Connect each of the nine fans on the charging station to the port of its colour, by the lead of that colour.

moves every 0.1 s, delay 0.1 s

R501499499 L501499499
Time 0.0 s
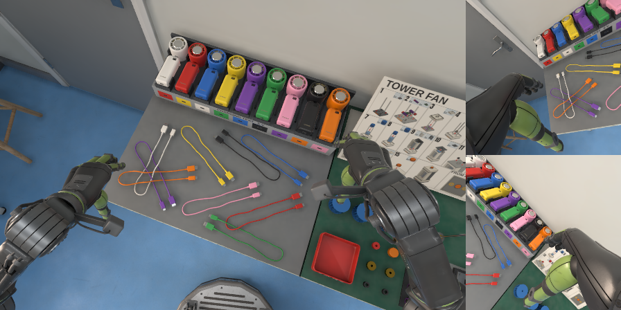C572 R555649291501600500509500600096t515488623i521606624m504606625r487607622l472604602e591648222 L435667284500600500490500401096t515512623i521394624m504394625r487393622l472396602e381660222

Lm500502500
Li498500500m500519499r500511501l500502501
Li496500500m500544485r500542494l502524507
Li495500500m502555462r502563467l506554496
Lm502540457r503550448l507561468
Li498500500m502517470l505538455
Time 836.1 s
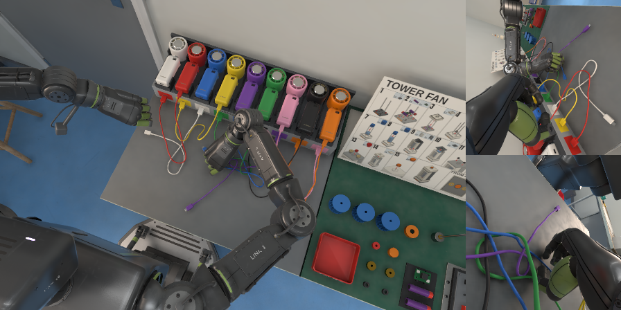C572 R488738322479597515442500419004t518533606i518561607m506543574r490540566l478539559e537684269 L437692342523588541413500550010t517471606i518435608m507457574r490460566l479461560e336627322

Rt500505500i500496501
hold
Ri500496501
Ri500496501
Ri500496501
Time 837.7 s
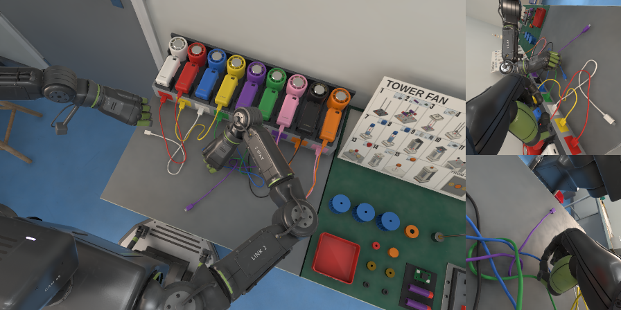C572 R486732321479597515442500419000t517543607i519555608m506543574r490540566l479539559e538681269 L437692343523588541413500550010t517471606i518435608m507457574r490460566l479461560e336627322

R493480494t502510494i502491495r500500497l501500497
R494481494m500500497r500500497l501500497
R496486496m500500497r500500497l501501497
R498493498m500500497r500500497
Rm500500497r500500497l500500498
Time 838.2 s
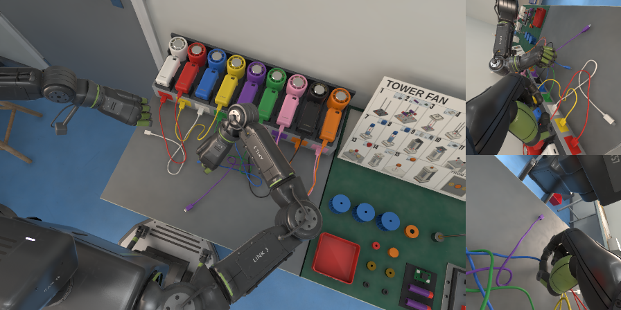C572 R484724319479597515442500419000t518543607i520555608m506543569r490540561l479540554e539678269 L437692343523588541413500550010t517471606i518435608m507457574r490460566l479461560e336627322

Rm500500497r500501497l500500498
Rm500500497
Rm500500497r500501498l500501498
Rm500501498r500501498
R499499499m500501498l500501499
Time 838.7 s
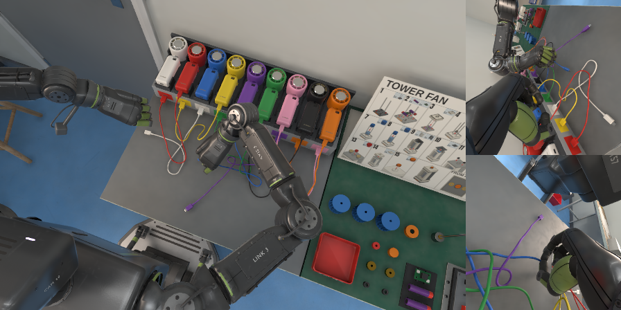C572 R484724319479597515442500419000t518543607i520555608m506544564r490541557l479540552e539679269 L437692343523588541413500550010t517471606i518435608m507457574r490460566l479461560e336627322

R497496497503502503500m500501499r499501499l500501499
R495492494507505508500m500501499r499501499 L501499499500499500500
R493488490510508512500 L510501496498495501500e513493503
R491486489513510515500r500501499 L522503493496489501500e529482504
R490486489513512517500 L534506491493482502500
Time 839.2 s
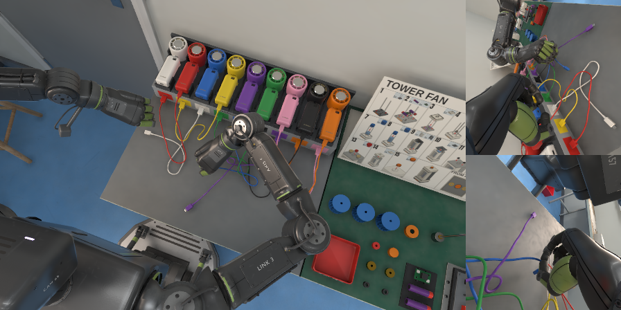C572 R480720317466589531433501426000t518543607i520555608m506545563r490542556l478541551e545681257 L442693341519590540410500543010t517471606i518435608m507457574r490460566l479461560e342623323

R491488490512512518500 L539508490491478502500
R494491493509510515500 L531508491493481502500
R495494496506507511500 L518507494494486501500
R494495497504505509500 L510507496495488499500
R494496498503505509500 L509507497496488499500e541479478
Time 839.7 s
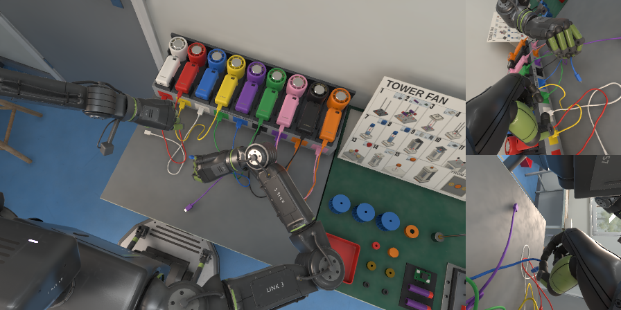C572 R476715314453572551422492438000t518543607i520555608m506545563r490543556l478541551e550684242 L456698337505595531401501512010t517471606i518435608m507457574r490460566l479461560e372604314

R496496497503506509500 L509507495496489500500e533489485
R497496497503506508500 L509507495495490500500e514504503
R496496498503505508500 L507507496495489499500e497516518
R495497499503504508500 L506508497495489499500e493521523
R495497498503505507500 L506508497495489499500e495521521
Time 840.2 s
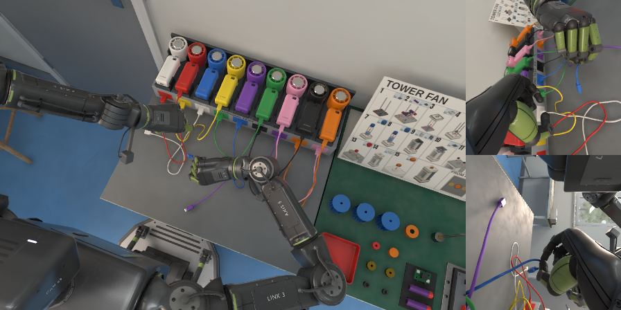C572 R474713314447561559418482446000t518543607i520555608m506545563r490543556l478541551e551686234 L460703335499597523400501492010t517471606i518435608m507457574r490460566l479461560e379607317

R496496497503505507500 L507509496495487499500e499523520
R496496497503505508500 L511514492493483499500e506527521
R496497497503505508500 L513519490492481498500e512529520
L510519488494487499500e512525516
L506514488498494499500e508520511
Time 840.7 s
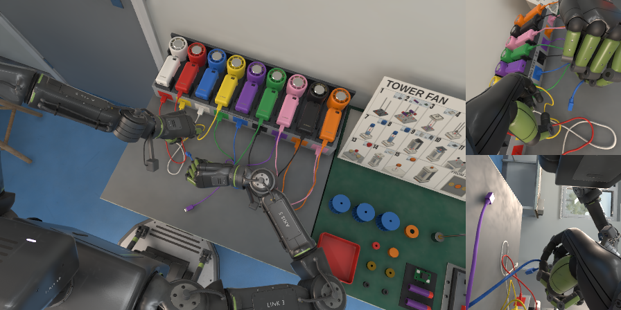C572 R473711313446551567416474452000t518543607i520555608m506545563r490543556l478541551e551688228 L466711331496599511406500466010t517471606i518435608m507457574r490460566l479461560e381618326

L502507493e504511506
L499501497500500500500e501504502
hold
hold
L499499500
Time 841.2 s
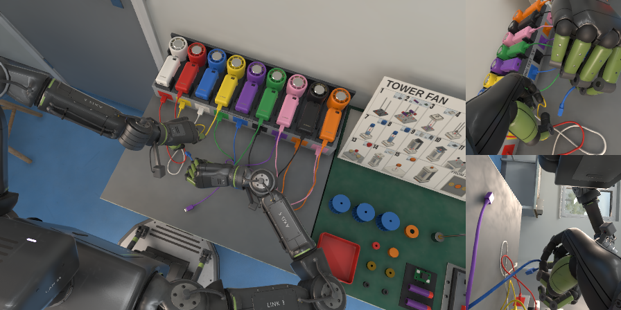C572 R473711313446551567416474452000t518543607i520555608m506545563r490543556l478541551e551688228 L467713328496599510407500463010t517471606i518435608m507457574r490460566l479461560e383623329

hold
R498499500 L498500500
L497500500
hold
hold
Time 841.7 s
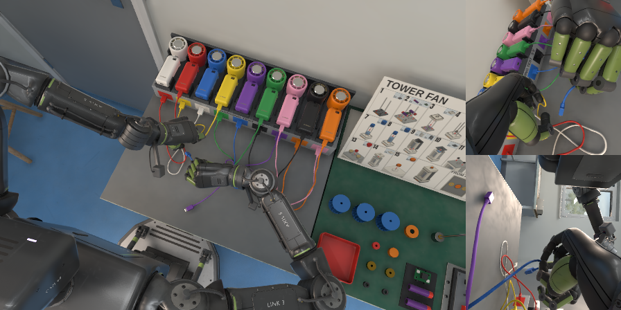C572 R472711313446551567416474452000t518543607i520555608m506545563r490543556l478541551e551688228 L467714329496599510407500463010t517471606i518435608m507457574r490460566l479461560e383624329

L499501499497503505500e505499499
L500503498494507510500e509503500
L501505496492510515500e510514506
L501506494491512518500e512529512
R498499500 L501507493489514519500e517533511
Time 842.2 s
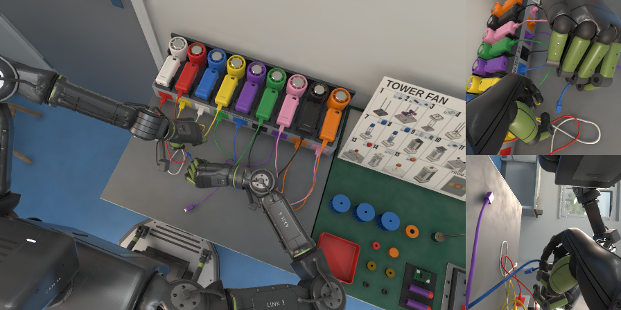C572 R473711313446551567416474452000t518543607i520555608m506545563r490543556l478541551e551688228 L467716327476597501405477477010t517471606i518435608m507457574r490460566l479461560e387630332

L500508493489514519500e523529506
L500505494491511515500
L500503495494508511500
hold
L498500499499501501500
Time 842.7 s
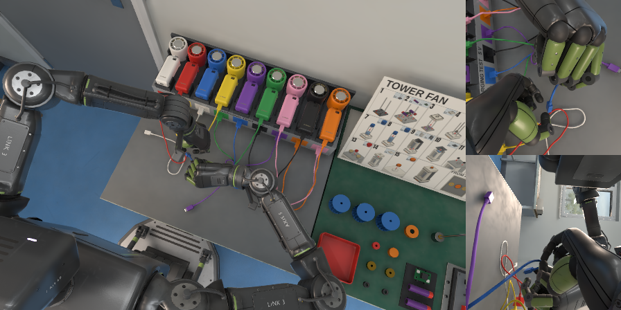C572 R472711313446551567416474452000t518543607i520555608m506545563r490543556l478541551e551688228 L467719324452588494412452499010t517471606i518435608m507457574r490460566l479461560e396640333

hold
L499499500
hold
L499499498
L498500496
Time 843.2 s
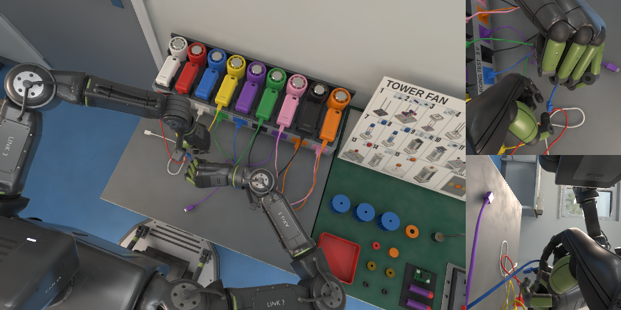C572 R472711313446551567416474452000t518543607i520555608m506545563r490543556l478541551e551688228 L467719324452588493412452499010t517471606i518435608m507457574r490460566l479461560e396640333

L498501494
L498502493
L498501493
L498500496
hold
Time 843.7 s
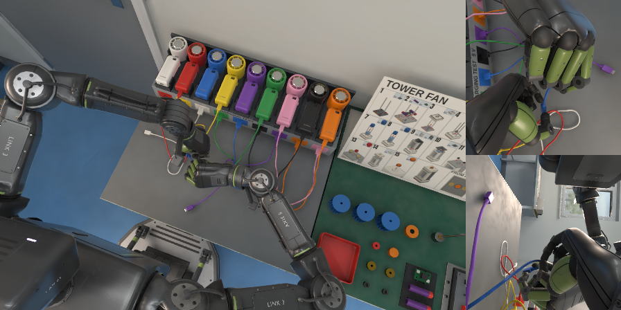C572 R472711313446551567416474452000t518543607i520555608m506545563r490543556l478541551e551688228 L466720321452588493412452499010t517471606i518435608m507457574r490460566l479461560e396640333

Lt500497500i500503500
Lt500495500i501505500
hold
Li501505500
Li500505500
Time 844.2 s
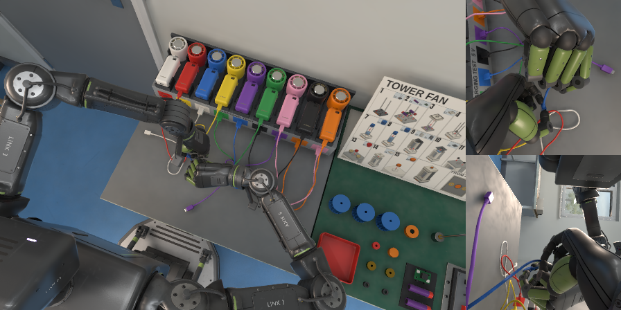C572 R472711313446551567416474452000t518543607i520555608m506545563r490543556l478541551e551688228 L466720322452588493412452499003t517466607i518440608m507457574r490460566l479461560e396640333

Lt500502499i500501499
Lt501497497i501504497m500500498r500500498l500500498
Lt501492495i502507495m500500497r500500497l501500497
Lt501490495i501509495m500500497
Lt501490496i502511495m500500497r500500497l501499497
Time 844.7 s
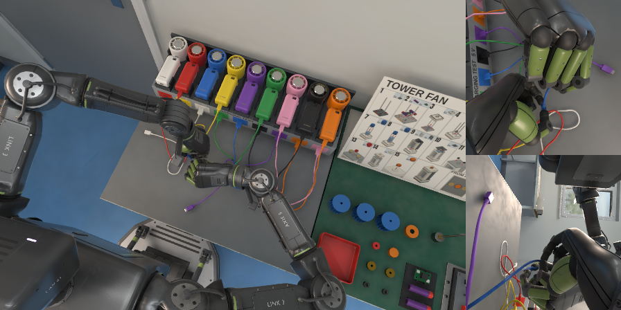C572 R472711313446551567416474452000t518543607i520555608m506545563r490543556l478541551e551688228 L466720322452588493412452499002t518466605i519442607m507457572r490460564l479461557e396640333

Lt501489496i502511495m500500497r500500497
Lt501489495m500500497l501500498
Li501511494m500500497r500500497l500500498
hold
Rt501506495i500494496m500499502r500500501l500500501 Lm500500497r500499497l500500498
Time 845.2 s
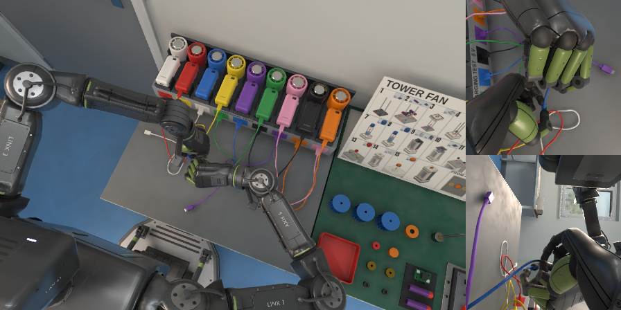C572 R472711313446551567416474452000t518543607i520555608m506545563r490543556l478541551e551688228 L466720322452588493412452499001t518466606i520442608m507457567r490460560l479460554e396640333

Rt500499498i499500499m500499506r500498506l501499503
Rt500492499i499505500m500499507r500498505l501498507 Li500511493m500500497r500499498l500499498
Rt500491500i499506500r500498508l500498505
Rt500492501
Rm500500502r500500504l500500502 Lm500499499r500499499l500499499
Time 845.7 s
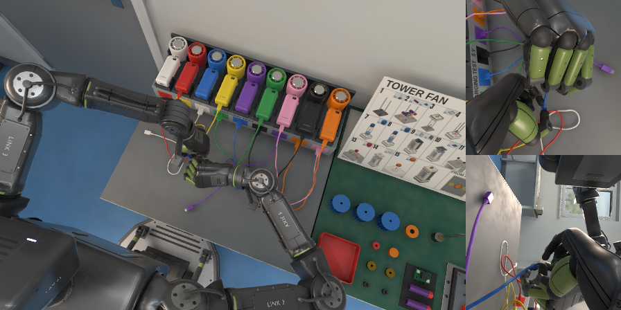C572 R472711313446551567416474452003t517534606i518560608m506544570r490540564l478539557e551688228 L466720322452588493412452499001t518466606i518442608m507457564r490459557l478459552e396640333

Rt500499500m500500502
R499499499m500500502l501500502
R502494494m500500502 Lm500499499r499499499
R504487487t500498500i500502500m500500502
R503480482503499496500m500500502l500500501
R499476481507497492500t500497500i499503500
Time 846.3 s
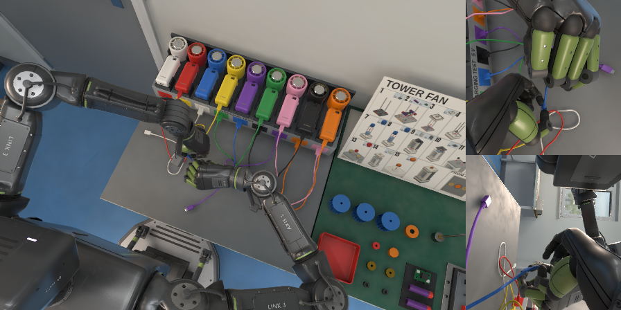C572 R474708309446551567416475452006t517532606i518562608m507544573r490540566l479539559e552684223 L466720322452588493412452499002t518466606i518442608m507455562r490457556l478458551e396640333

R494473492512494490500 L498497503504501497500
R492471508516493491500t500498500i500502500 L498496507508503492500
R495473523515493496500i500501500 L497495512513504487500
R500476533513494502500 L496494515516504484500
R503478537511494506500 L497492516517505482500e474493503
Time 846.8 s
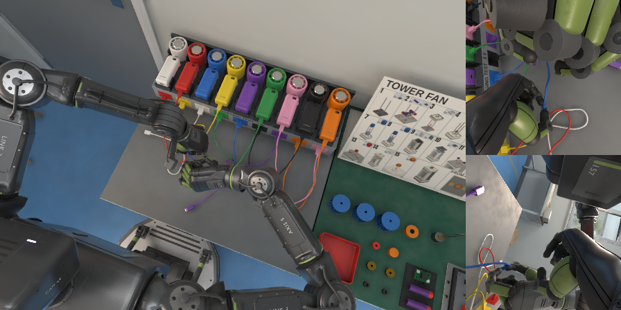C572 R472693313444541573420498440010t517529606i518565608m507544574r490540566l479539560e552683232 L466719326465593509406465497002t518466606i518442608m507455562r489457556l478458551e389634333

R506481538510494507500 L497492516518506482500e473498504
R508485539510494508500 L497493517519506483500e476502504
R510487540510495508500 L499494520520507484500
R512491540509495508500 L502496523520509486500
R513496539509494508500 L503498526520511489500
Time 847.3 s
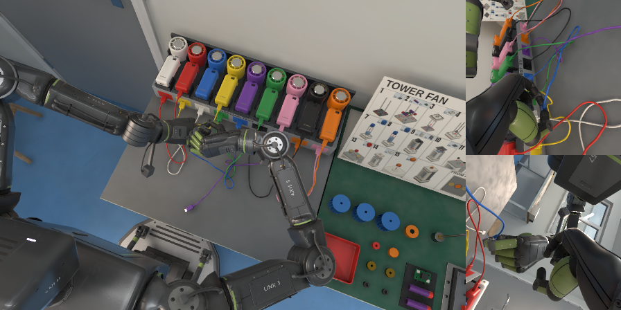C572 R477684335432518571428500431010t517529606i518565608m507544574r490540566l479539560e544691252 L467715338499590544400497502002t518466606i518442608m507455562r489457556l478458551e376638336

R511498532508495507500 L505499527519511492500
R507499524505497505500 L506499528519510493500
R504499512503499503500 L506499527519510494500
R501498503 L505500526518510494500
L504500522515509495500
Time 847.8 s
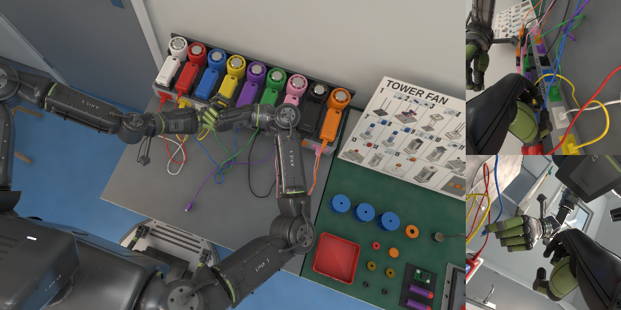C572 R481683348426503567433500426010t517529606i518565608m507544574r490540566l479539560e537693263 L471715354522568570403507524002t518466606i518442608m507455562r489457556l478458551e369651339

R499499499 L503500517512507497500
L501499510507504498500
L500499504
L500498500501500499500e501499500
hold
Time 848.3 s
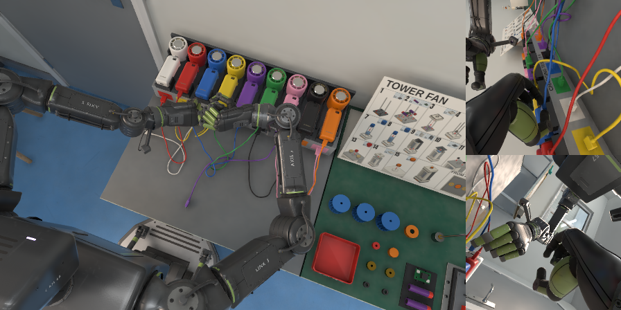C572 R481683348426503567433500426010t517529606i518565608m507544574r490540566l479539560e537693263 L473715361531556577406507533002t518466606i518442608m507455562r489457556l478458551e367656339

L499499499
hold
hold
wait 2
L501497502498503503500
L503496504495505505500
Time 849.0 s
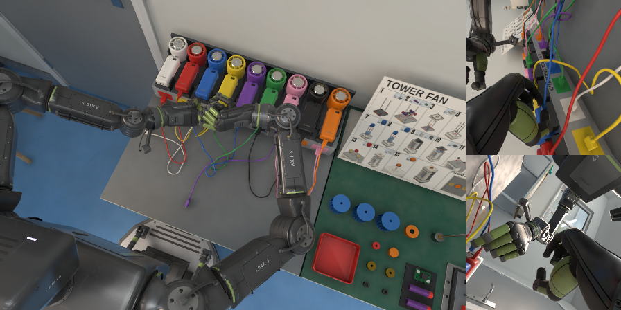C572 R481683348426503567433500426010t517529606i518565608m507544574r490540566l479539560e537693263 L473715361531557576406507533002t518466606i518442608m507455562r489457556l478458551e367654339

L503496505495506506500
L502497506495505506500
L501496505497503504500
L500497502498502502500
L499499500
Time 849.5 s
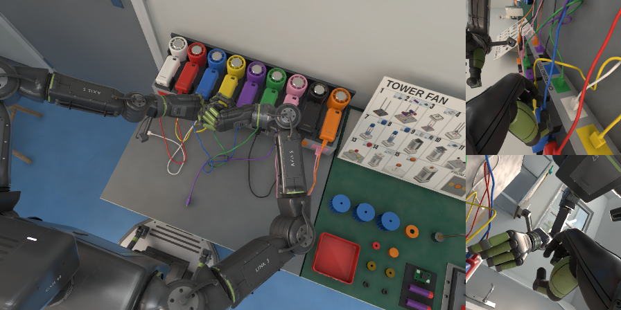C572 R481683348426503567433500426010t517529606i518565608m507544574r490540566l479539560e537693263 L475714363532565569409501541002t518466606i518442608m507455562r489457556l478458551e372643337

hold
L499499500
hold
hold
hold
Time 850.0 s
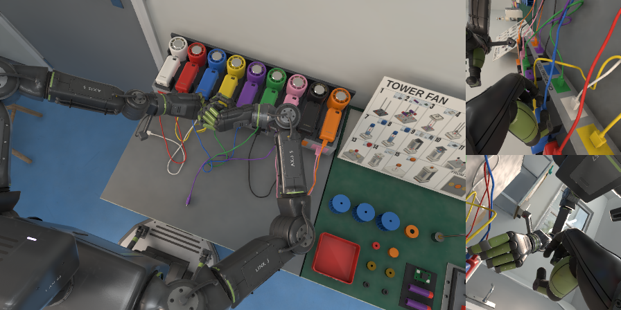C572 R481683348426503567433500426010t517529606i518565608m507544574r490540566l479539560e537693263 L475714364532566568409501541002t518466606i518442608m507455562r489457556l478458551e372642337

hold
hold
L499499500
L499499501
L499499502
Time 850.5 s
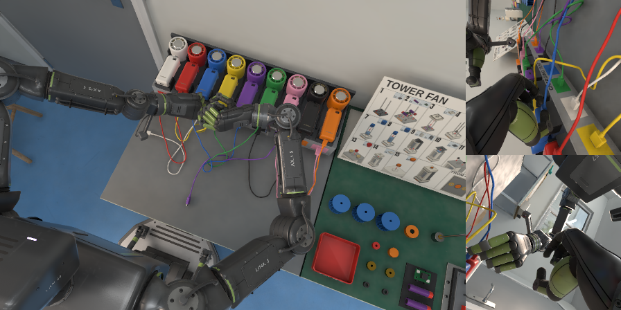C572 R481683348426503567433500426010t517529606i518565608m507544574r490540566l479539560e537693263 L475714364532566568409501541002t518466606i518442608m507455562r489457556l478458551e372642337

L500499501
L500499501
hold
hold
hold
L499499501
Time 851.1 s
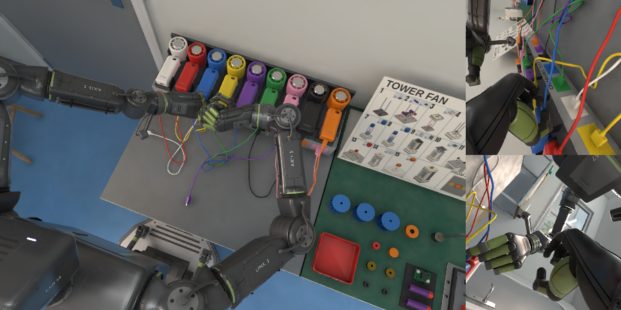C572 R481683348426503567433500426010t517529606i518565608m507544574r490540566l479539560e537693263 L475714364532566568409501541002t518466606i518442608m507455562r489457556l478458551e373642337

hold
L499499502
L500499502
L500499502
L500499503
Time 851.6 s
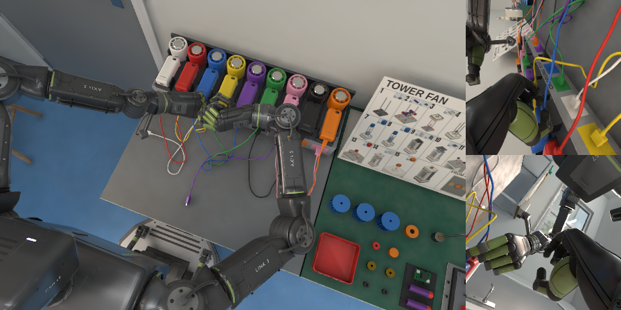C572 R481683348426503567433500426010t517529606i518565608m507544574r490540566l479539560e537693263 L475714365532566568409501542002t518466606i518442608m507455562r489457556l478458551e373642337

hold
hold
L499499502
Lt499489495i502512492
Lt500487494i503514491m500500501
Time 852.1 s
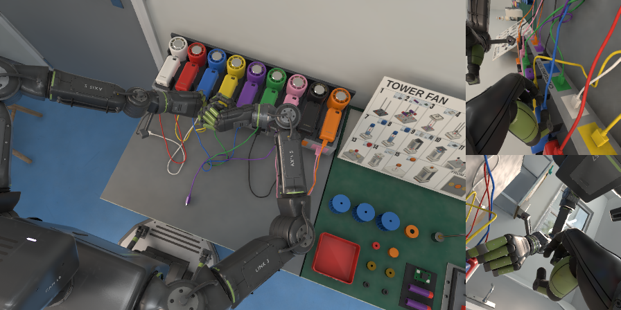C572 R481683348426503567433500426010t517529606i518565608m507544574r490540566l479539560e537693263 L475714365532566568409501542002t519466606i519442608m507455562r489457556l478458551e373642337

L500499503501500500500t501479488i503520484r500500501
L500499504501500501500t502476485i503522482
L500498506501499502500t503475485i505523482r500499500
L500498507501499502500
L501498508501500502500
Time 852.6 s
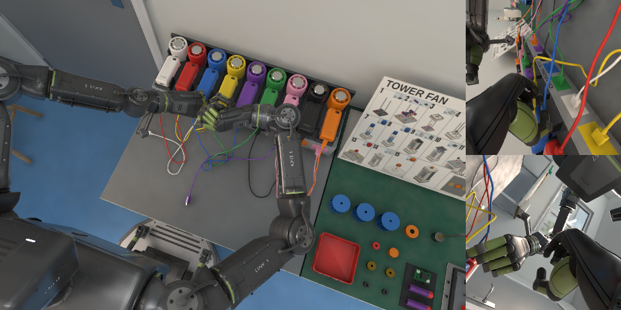C572 R481683348426503567433500426010t517529606i518565608m507544574r490540566l479539560e537693263 L475714365531566569409499542002t518466606i519442608m507455563r490457556l478458551e375640337

L500499509502500502500
L500500508501499501500
L498500506500499499500
L498499504500499500500
L499499504
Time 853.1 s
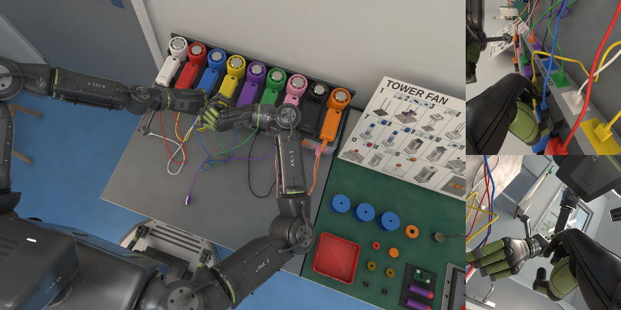C572 R481683348426503567433500426010t517529606i518565608m507544574r490540566l479539560e537693263 L476714367530566569409497542002t519466607i518442608m507455563r490457556l478458551e377639336

L499499504501500501500
L499499504
hold
hold
L499499501
L499499499
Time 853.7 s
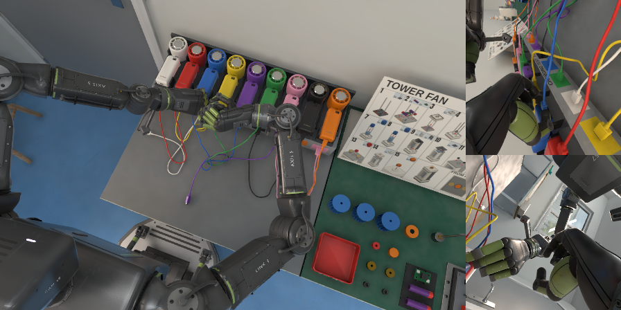C572 R481683348426503567433500426010t517529606i518565608m507544574r490540566l479539560e537693263 L476714367529566570409496542002t519466607i518443608m507455563r490457556l478458551e377638336

L499499496t501475483
L498499494
hold
hold
hold
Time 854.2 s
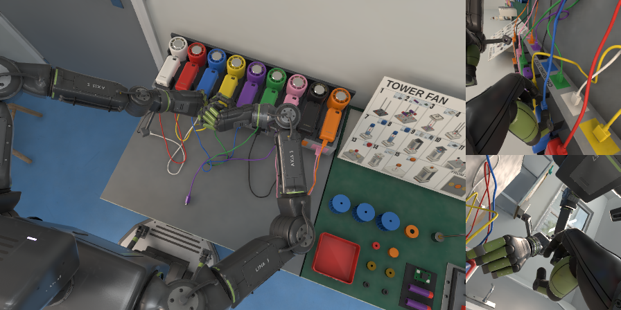C572 R481683348426503567433500426010t517529606i518565608m507544574r490540566l479539560e537693263 L475714366529566570409496542002t519466607i518443608m507455563r490457556l478458551e376638336

hold
hold
L499498498
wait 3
L499500501502499500500
L500500502504498500500t500478485i505522484m500500499
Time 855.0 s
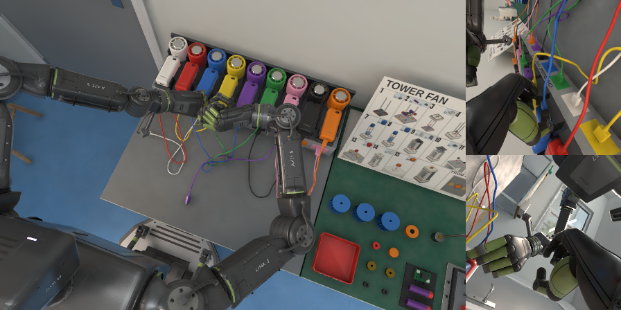C572 R481683348426503567433500426010t517529606i518565608m507544574r490540566l479539560e537693263 L475713366529565570409496541002t519466607i518443608m507455563r490457556l478458551e377639336

L500500501504499500500t499480487i504520486
L500499501t499481488i504519487
L499499501501500501500t500482489i504518487
L499499501t501483490
Lt501484490i504517487
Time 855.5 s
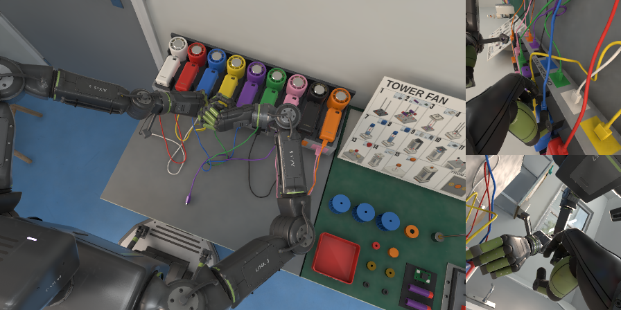C572 R481683348426503567433500426010t517529606i518565608m507544574r490540566l479539560e537693263 L476714367527562573409493540002t517466607i518442609m507455562r490457556l478458551e377639336

Lt501484491i504517488
L499499502
L500499502t501484491
hold
hold
